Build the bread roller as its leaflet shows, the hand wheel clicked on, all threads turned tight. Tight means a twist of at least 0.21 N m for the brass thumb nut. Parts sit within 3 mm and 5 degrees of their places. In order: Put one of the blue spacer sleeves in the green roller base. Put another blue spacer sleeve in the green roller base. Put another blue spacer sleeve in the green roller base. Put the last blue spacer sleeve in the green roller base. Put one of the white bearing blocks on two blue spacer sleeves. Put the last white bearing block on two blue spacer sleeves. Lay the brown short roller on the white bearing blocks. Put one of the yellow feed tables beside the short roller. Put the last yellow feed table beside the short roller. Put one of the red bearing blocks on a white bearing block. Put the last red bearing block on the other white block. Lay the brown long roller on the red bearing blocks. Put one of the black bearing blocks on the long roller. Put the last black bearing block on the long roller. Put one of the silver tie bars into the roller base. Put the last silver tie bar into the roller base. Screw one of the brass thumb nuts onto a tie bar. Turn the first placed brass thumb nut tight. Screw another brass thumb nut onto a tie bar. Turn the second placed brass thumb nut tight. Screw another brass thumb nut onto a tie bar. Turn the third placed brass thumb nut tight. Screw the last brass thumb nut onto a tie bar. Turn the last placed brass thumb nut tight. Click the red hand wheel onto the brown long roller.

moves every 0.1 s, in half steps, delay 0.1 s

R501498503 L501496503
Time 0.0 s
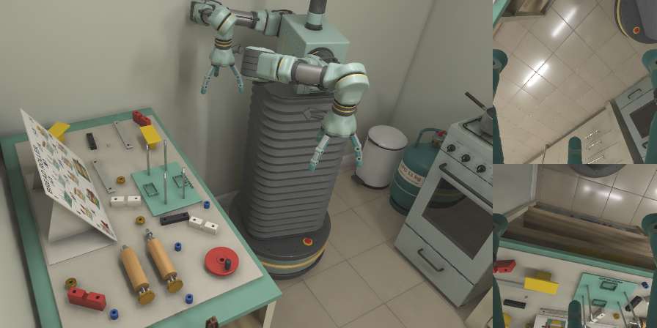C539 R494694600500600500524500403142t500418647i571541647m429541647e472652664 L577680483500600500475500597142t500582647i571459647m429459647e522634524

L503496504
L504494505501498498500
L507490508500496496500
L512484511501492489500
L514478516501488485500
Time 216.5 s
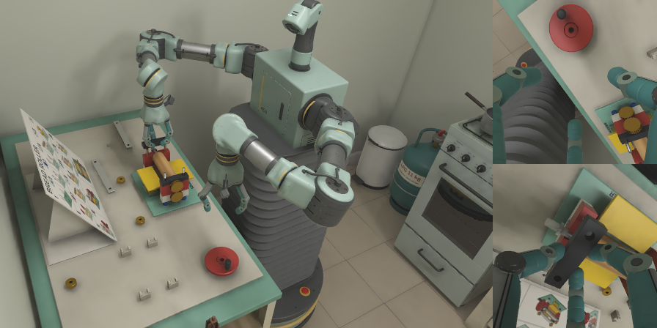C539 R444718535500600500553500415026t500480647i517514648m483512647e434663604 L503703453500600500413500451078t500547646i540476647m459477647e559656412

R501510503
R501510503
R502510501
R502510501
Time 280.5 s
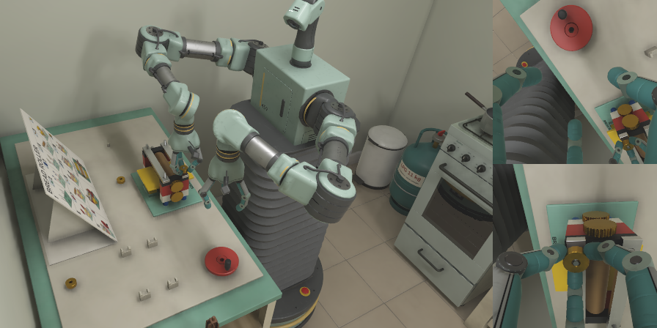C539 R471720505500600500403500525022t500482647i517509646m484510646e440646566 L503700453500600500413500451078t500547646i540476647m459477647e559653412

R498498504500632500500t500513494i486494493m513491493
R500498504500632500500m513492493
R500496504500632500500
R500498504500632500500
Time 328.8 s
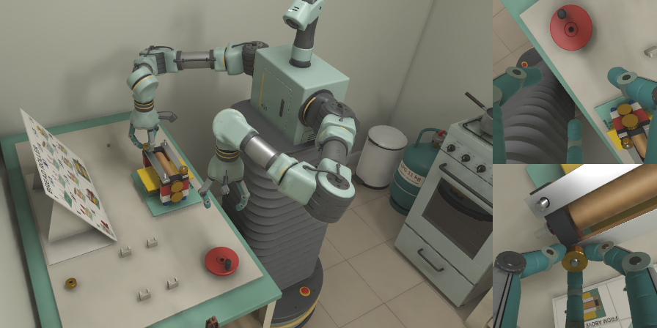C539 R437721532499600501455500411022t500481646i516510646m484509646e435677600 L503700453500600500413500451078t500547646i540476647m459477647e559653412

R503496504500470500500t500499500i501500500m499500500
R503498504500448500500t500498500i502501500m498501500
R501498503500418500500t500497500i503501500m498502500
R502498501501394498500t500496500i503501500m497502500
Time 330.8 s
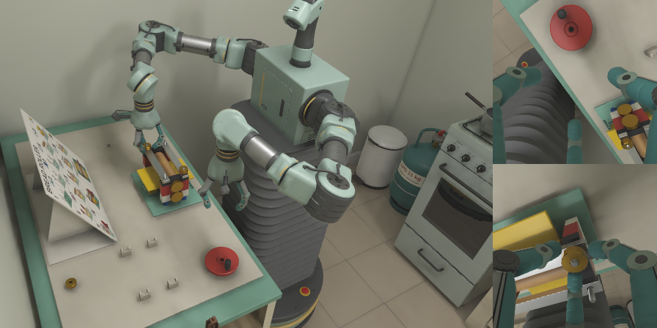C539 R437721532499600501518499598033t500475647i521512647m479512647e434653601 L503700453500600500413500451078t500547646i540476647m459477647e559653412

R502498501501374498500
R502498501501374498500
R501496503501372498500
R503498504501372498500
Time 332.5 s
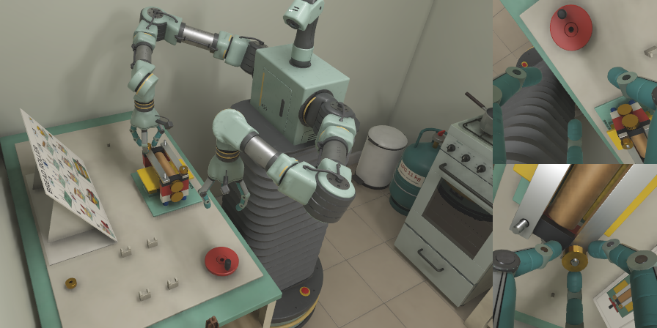C539 R437720532499600501418500443033t500476647i521512647m478512647e436642599 L503700453500600500413500451078t500547646i540476647m459477647e559653412

R502498501500530500500t500505500i495497500m505497500
R502498501500552500500t500503500i495497500m505497500
R501498503499582502500t500501499i498499499m501499499
R501500503499606502500t500505498i493497497m506496497
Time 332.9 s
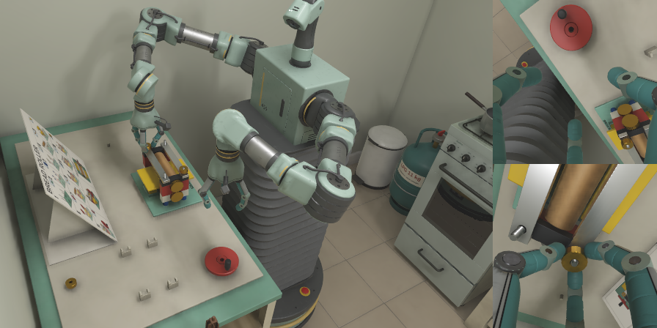C539 R437720532499600501405500470024t500480647i518509648m483511648e436643599 L503700453500600500413500451078t500547646i540476647m459477647e559653412

R503500504499622502500t500509496i488495494m511492494
R503498504499626502500t500512495i484493492m514491492
R503498504499628502500m513490492
R503498504499628502500t500509496i487495494m511492494
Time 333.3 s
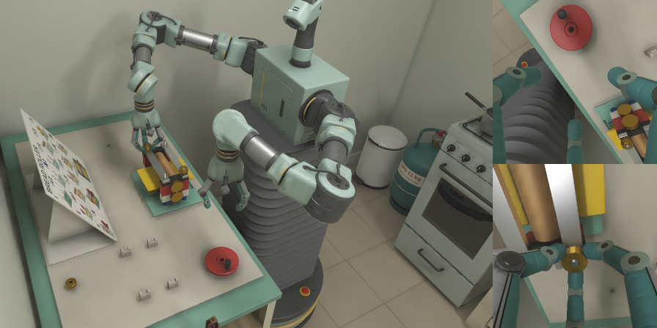C539 R437721532499600501410499544021t500481646i517508647m484510646e435646600 L503700453500600500413500451078t500547646i540476647m459477647e559653412

R504496502499628502500t500507497i488496495m509492495
R504496502499628502500t500509496i486495493m510491494
R504498502499628502500t500510496i485494493m512491494
R504496502499628502500i484494492m512490493
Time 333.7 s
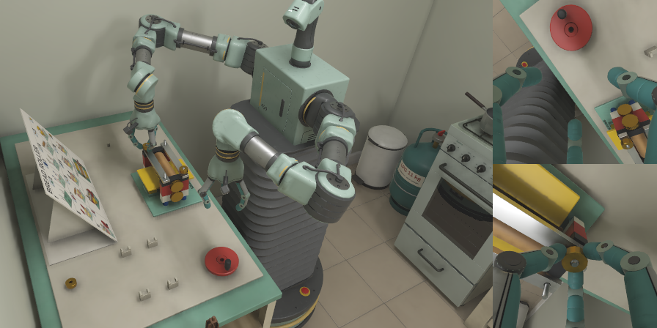C539 R437721532499600501468499595021t500481646i517509647m484510646e435650601 L503700453500600500413500451078t500547646i540476647m459477647e559653412

R504496502499628502500
R504496502499628502500
R502496501499628502500t500510495
R502496501501628503500
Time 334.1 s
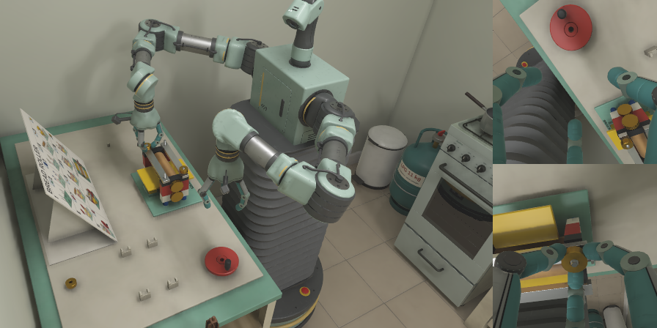C539 R437721532500600501536499593021t500481646i517509647m484510646e434654602 L503700453500600500413500451078t500547646i540476647m459477647e559653412

R502496501501628503500
R502496501499628502500t500507497i488497495m508492495
R502496501499628502500m508491495
R502496501499624502500t500509497i486497494m508488495
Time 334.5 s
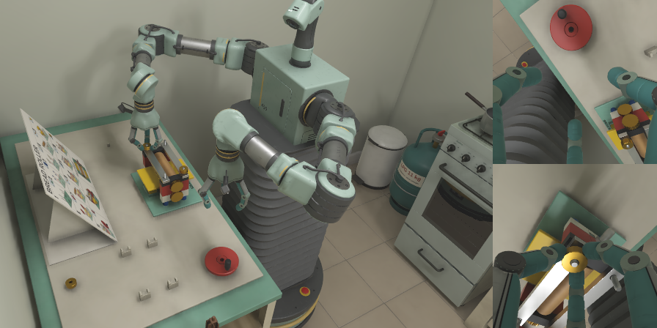C539 R437721532500600501591500540022t500481646i517508647m486512646e434659602 L503700453500600500413500451078t500547646i540476647m459477647e559653412

R502496501499600502500t500510496i485496493m508486494
R501498503500478500500t500511495i484496492m508484493
Ri484497493m506484494
Rm507484493
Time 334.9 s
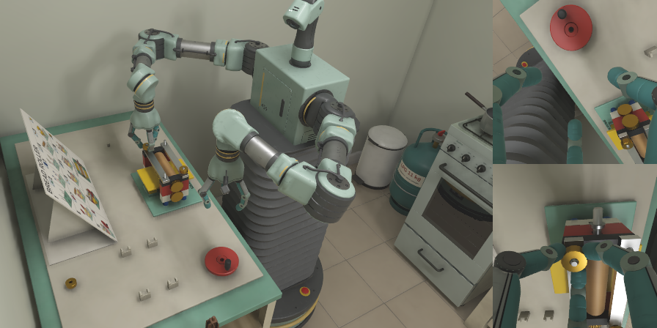C539 R437721532500600501600500510021t500481646i515509646m485511646e434660602 L503700453500600500413500451078t500547646i540476647m459477647e559653412

Ri488494494m510487493
hold
R501498498500504500500t500514493i487490492m516486490
R501498498500514500500t500520490i480486486m523482484
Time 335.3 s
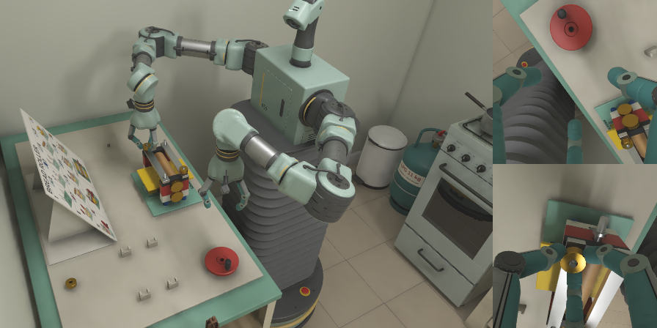C539 R437721532500600501598500522021t500481646i513511646m483509647e434659602 L503700453500600500413500451078t500547646i540476647m459477647e559653412

R501498498499526502500t500521489i479485485m524482483
R500496500499534502500
R500496500499538502500m522480483
R500496500500538500500
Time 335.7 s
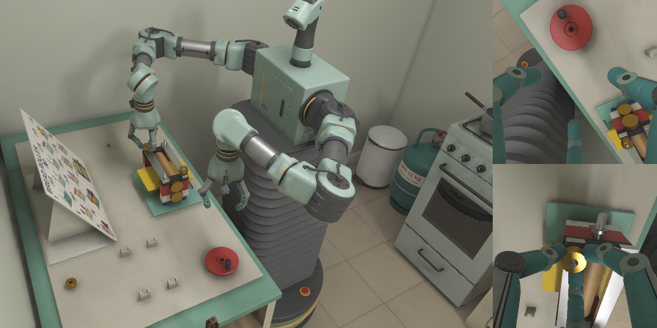C539 R437721532500600501600500507020t500481646i514509646m486511646e434661602 L503700453500600500413500451078t500547646i540476647m459477647e559653412

R500496500500538500500
R501496503500538500500i475488484m519478484
R501496503499538502500m518477484
R501496503499530502500
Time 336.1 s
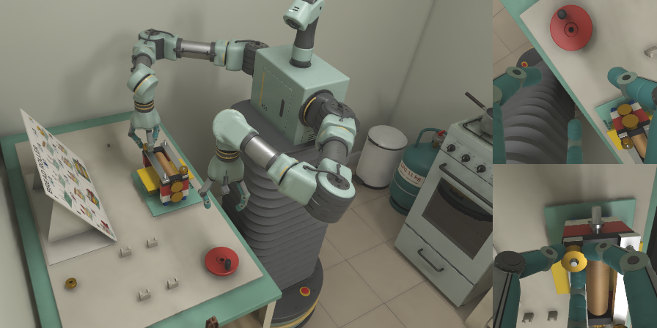C539 R437721532500600501599500484020t500481646i516507646m488512646e434662602 L503700453500600500413500451078t500547646i540476647m459477647e559653412

R501496503500522500500i474489484m517476484
R501496503500516500500
R501496503500514500500i474490485m517475484
R501496503500514500500
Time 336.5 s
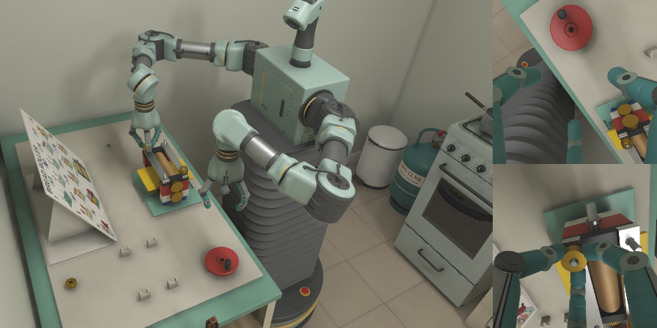C539 R437721532500600501596501472020t500481646i516507646m487512646e434663602 L503700453500600500413500451078t500547646i540476647m459477647e559653412

R500496504500514500500m516474483
R500498504500516500500
R501498503500500500500
Ri474491484m516473483
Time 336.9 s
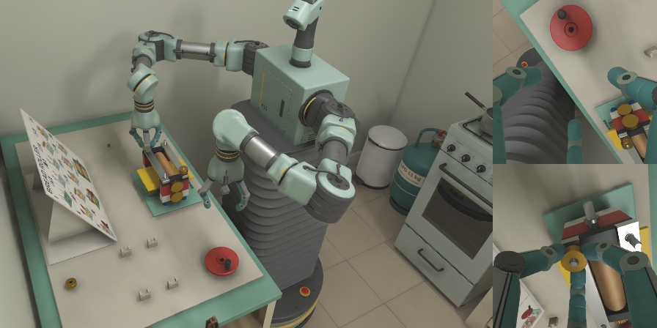C539 R437721532500600501594501466020t500481646i516507646m487512646e434663602 L503700453500600500413500451078t500547646i540476647m459477647e559653412

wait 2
Rt501522488i475491485m515473483
Rt501521489i477490486m516474483
Rt500510496i488496495m509488494
Rt500499500i499500500m500501500
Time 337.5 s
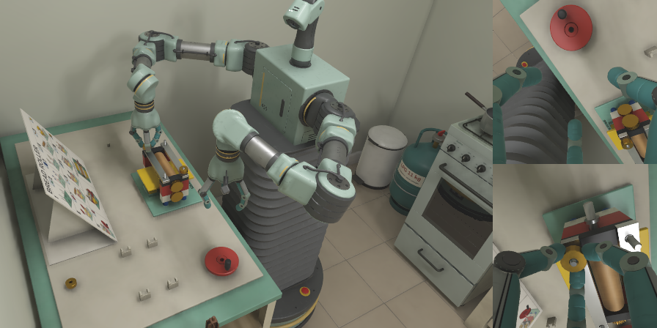C539 R437721532500600501595501468020t500480646i516508646m487511646e434663602 L503700453500600500413500451078t500547646i540476647m459477647e559653412

Rt500498500i501501500m499501500
R501498503t500497500i502501500m497500500
Rt500497500i502502500m496500500
Rt500494500i506505500m491502500
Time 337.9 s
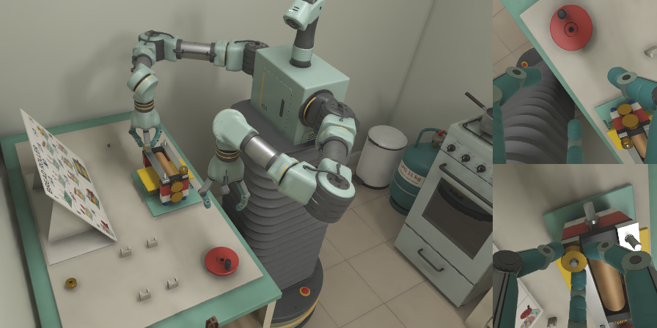C539 R437721532500600501595501468027t500477647i518509647m484513646e434663602 L503700453500600500413500451078t500547646i540476647m459477647e559653412

Rm490502500
Rm494501500
hold
Ri501501500m500499500
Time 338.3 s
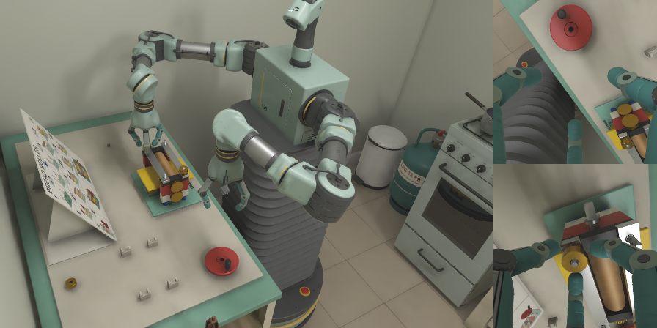C539 R437721532500600501595501468040t500472647i524514647m476514646e434663602 L503700453500600500413500451078t500547646i540476647m459477647e559653412

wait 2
R502484501
R504466502
R502446517
R502436544
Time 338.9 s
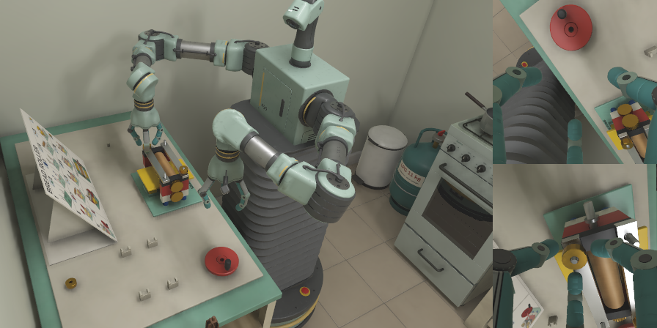C539 R437718532500600501595501468040t500472647i524514647m476514646e434660602 L503700453500600500413500451078t500547646i540476647m459477647e559653412

R501434568
R501438581
R502450575
R501464559
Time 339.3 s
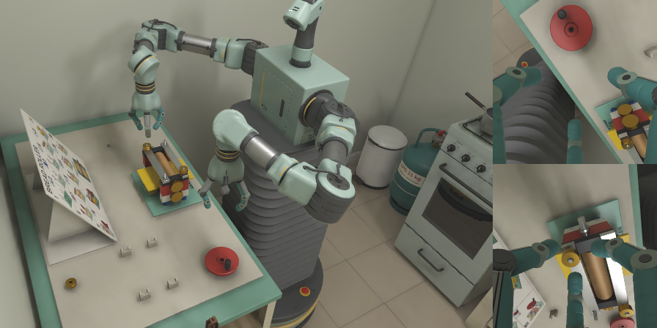C539 R437706545500600501595501468040t500472647i524514647m476514646e436654615 L503700453500600500413500451078t500547646i540476647m459477647e559653412

R504478536
R502488517
hold
hold
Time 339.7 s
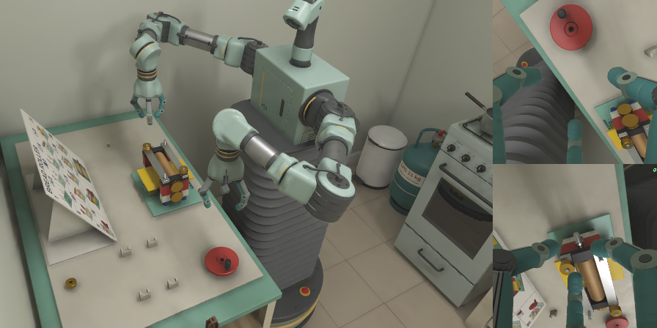C539 R437703550500600501595501468040t500472647i524514647m476514646e437652619 L503700453500600500413500451078t500547646i540476647m459477647e559653412

hold
hold
B499501495
B499502486
B498504476
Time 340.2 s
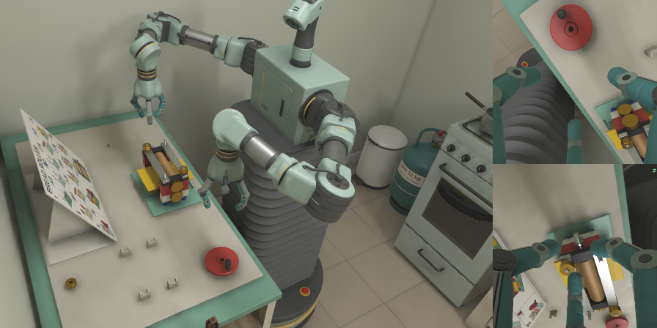C539 R437703551500600501594500467040t500472647i524514647m476514646e439652621 L502700453500600500412500452078t500547646i540476647m459477647e557653412

B497506467
B496508459
B495509450
B494510443
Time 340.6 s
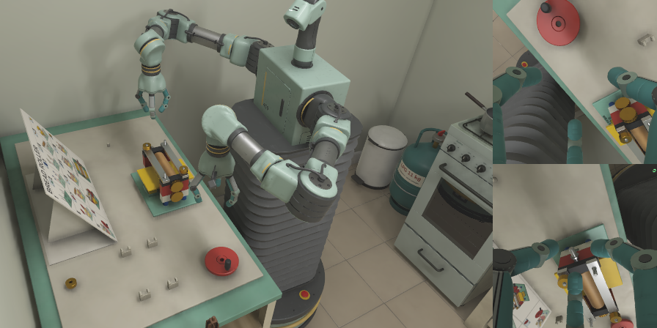C539 R441703564500600501589501455040t500472647i524514647m476514646e451652633 L493700459500600500407500463078t500547646i540476647m459477647e544653411

B494512436
B494513431
B493513426
B493514422
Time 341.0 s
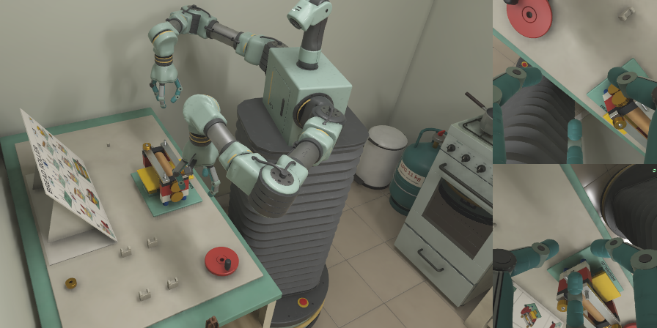C539 R449703582500600501580501440040t500472647i524514647m476514646e474652650 L483700470500600500402500480078t500547646i540476647m459477647e520653414

B493515419
B493515417
B492515417
B492515418
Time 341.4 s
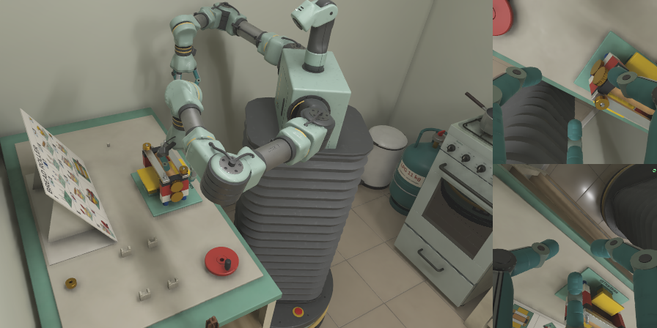C539 R467703606501600501561500421040t500472647i524514647m476514646e506652664 L469700489500600500400500507078t500547646i540476647m459477647e494653424

B493515420
B493514422
B493514426
B494513431
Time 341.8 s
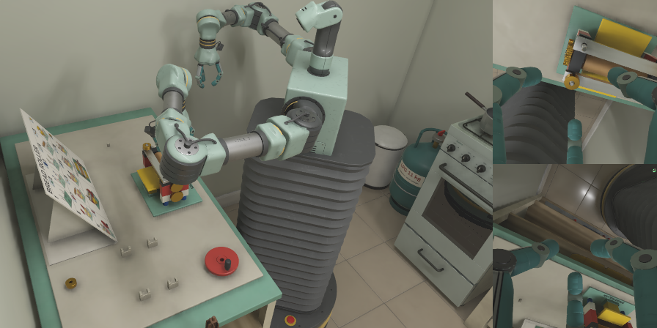C539 R488703623501600501541500409040t500472647i524514647m476514646e539652669 L463700508500600500405500530078t500547646i540476647m459477647e471653439

B495512437
B495510443
B495508451
B496507459
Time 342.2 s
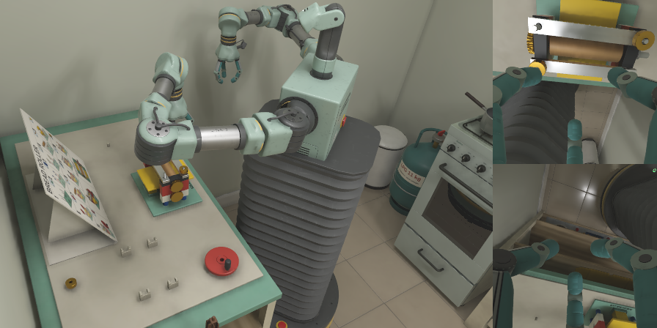C539 R503703630501600501527500404040t500472647i524514647m476514646e563652669 L460700521500600500410500544078t500547646i540476647m459477647e457653454

B497506468
B498504476
B498502486
hold
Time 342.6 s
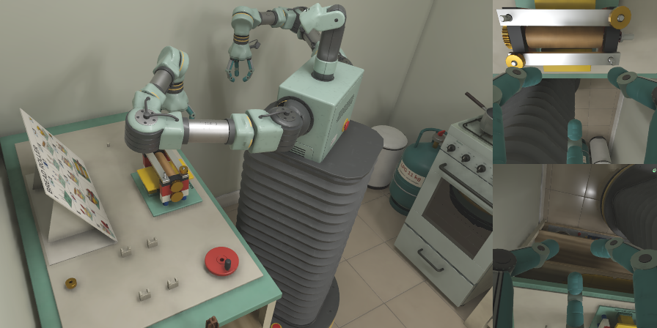C539 R513703634501600501518501402040t500472647i524514647m476514646e574652667 L460700529500600500415500552078t500547646i540476647m459477647e452653461

hold
hold
hold
L501500476500486500500t500494500i495503500m505503500
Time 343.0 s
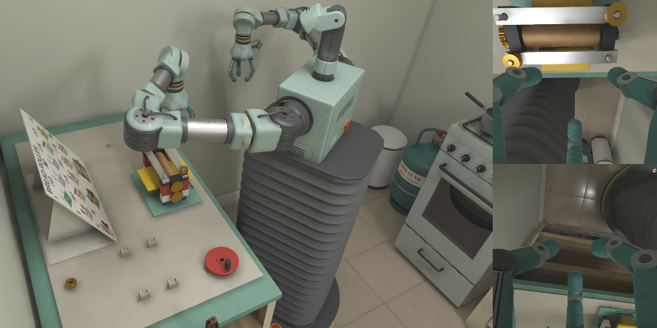C539 R513703634501600501518500402040t500472647i524514647m476514646e574652667 L460700529500600500415500552078t500547646i540476647m459477647e452653460

L499504450500468500500t500488500i490506500m510506500
L498508416500448500500t500488500i490506500m510506500
L496512394500434500500t500488500i489507500m511506500
L495514378500424500500t500499499i498502499m502501499
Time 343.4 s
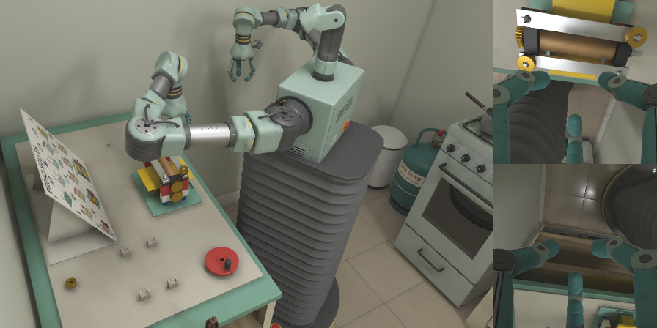C539 R513703634501600501518500402040t500472647i524514647m476514646e574652667 L460702514500600500402500522050t500532646i529483647m471483647e456656448

L495514374500420500500t500495499i493504498m507504498
L495514374500418500500t500498500i498501500m502501500
L495514374498418499500t500495500i494503499m506503499
L495514374497418501500t500499501i499501501m501500501
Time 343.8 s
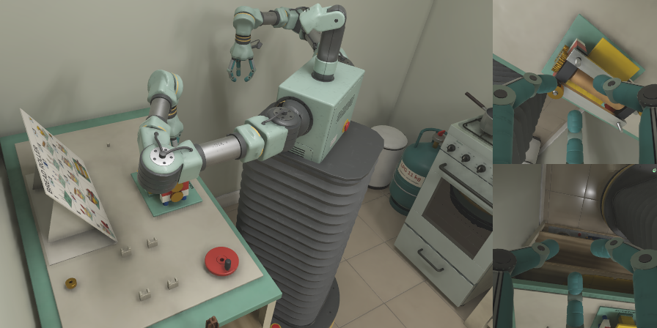C539 R513703634501600501518501402040t500472647i524514647m476514646e574652667 L459705494500600501403500477043t500530646i525485646m474485646e470660426

L495516374497418501500t500498500i497502500m503502500
L490516376497418501500t500494498i492505497m508505497
L481518380500418500500t500498500i498501500m502501500
L469522385500418500500t500501501i502499501m498499501
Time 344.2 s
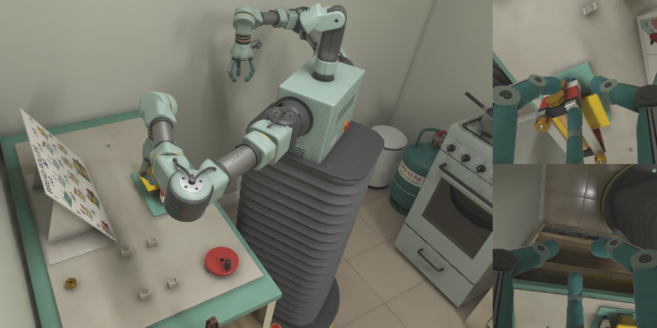C539 R513703634501600501518501402040t500472647i524514647m476514646e574652667 L457708472500600500427500432031t500525645i520489645m480488645e488661410

L459526391500416500500
L444530399497416501500i503498501
L433534407497416501500
L422536415497418501500
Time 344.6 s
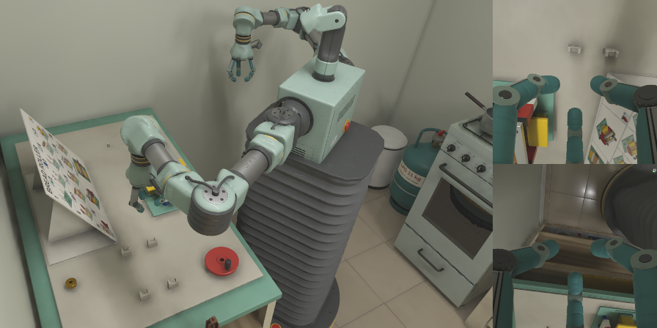C539 R513703634501600501518501402040t500472647i524514647m476514646e574652667 L447714453501600500471500404039t500528647i524486647m476486646e498661404

L415538420499418502500
L412538423499418502500
L411540425499418502500
L411540425499420502500
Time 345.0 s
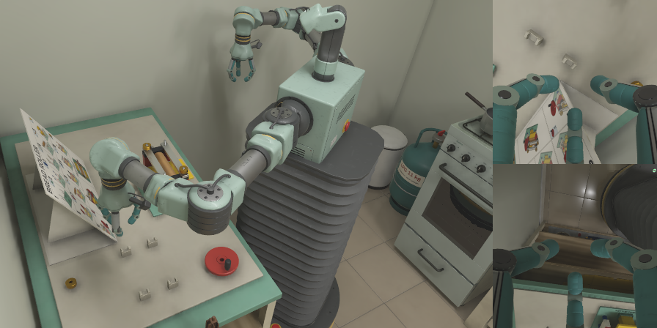C539 R513703634501600501518501402040t500472647i524514647m476514646e574652667 L431721438501600500522500402039t500528647i524486647m476486646e494662406

L411540425499420502500
L411538425499420502500
L410540426497420501500
L416542432497424501500e424514560
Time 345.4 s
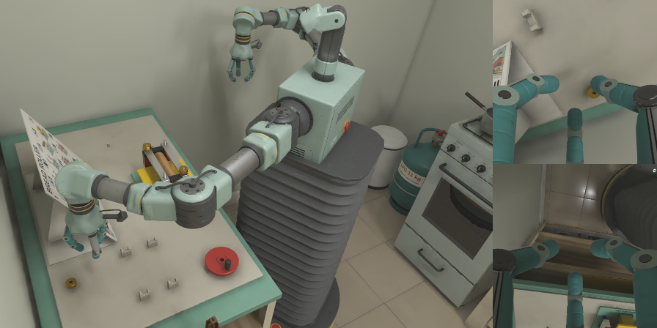C539 R513703634501600501518501402040t500472647i524514647m476514646e574652667 L413730423501600500571499429039t500528647i524486647m476486646e484664413

L427546440499434502500e426516565
L452544462498456504500
L476542481
L496528495
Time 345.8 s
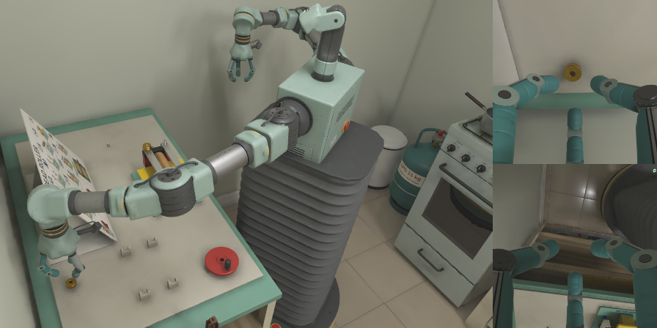C539 R513703634501600501518501402040t500472647i524514647m476514646e574652667 L404738416501600500586499449039t500528647i524486647m476486646e474667422

hold
hold
hold
hold
hold
